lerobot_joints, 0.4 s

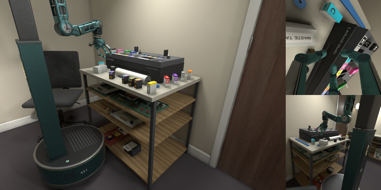R joints -13 -5 110 4 -110 8, 415 80 926, 56 10 -82, 82 6 57, 43, tips 0 -29 153, 26 15 153, -26 15 153. Torso joints 829. Base. Camera -183 -1149 1107, 58 71 -38, 78 -63 2
{"j1.pos": -13.0, "j2.pos": -4.5, "j3.pos": 109.7, "j4.pos": 3.8, "j5.pos": -109.8, "j6.pos": 7.9, "grip.pos": 29, "thumb_x.pos": 0.0, "thumb_y.pos": -29.4, "thumb_z.pos": 152.8, "index_x.pos": 25.8, "index_y.pos": 14.9, "index_z.pos": 152.7, "middle_x.pos": -25.8, "middle_y.pos": 14.9, "middle_z.pos": 152.6, "t1.pos": 829.2, "forward.pos": 0.0, "left.pos": 0.0, "turn_left.pos": 0.0}

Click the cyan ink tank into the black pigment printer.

{"j1.pos": -20.8, "j2.pos": -2.4, "j3.pos": 105.2, "j4.pos": -10.3, "j5.pos": -110.2, "j6.pos": -18.1, "grip.pos": 29, "thumb_x.pos": 0.0, "thumb_y.pos": -29.5, "thumb_z.pos": 152.8, "index_x.pos": 25.8, "index_y.pos": 14.9, "index_z.pos": 152.6, "middle_x.pos": -25.9, "middle_y.pos": 15.0, "middle_z.pos": 152.5, "t1.pos": 829.2, "forward.pos": 0.2, "left.pos": 0.0, "turn_left.pos": 0.0}
